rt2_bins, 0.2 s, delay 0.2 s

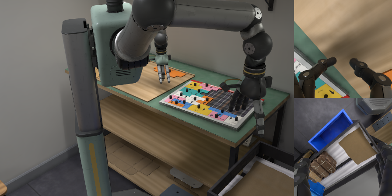R 382 -499 339, 0 0 -100, 0 100 0, 126, tips 0 -75 145, 23 74 147, 0 74 147, -23 74 147. L 333 428 76, 0 -3 -100, 9 100 -3, 25, tips 0 22 145, 23 -103 129, 0 -20 147, -23 -102 129. Base. Camera -60 -1249 873, 15 86 -48, 98 -20 -5

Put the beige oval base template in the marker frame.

0 128 128 128 128 128 128 0 128 128 128 128 128 128 128 128 128 128 128 128 98 162 128 129 127 135 205 128 128 128 128 128 128 128 128 128 128 128 128 128 128 128
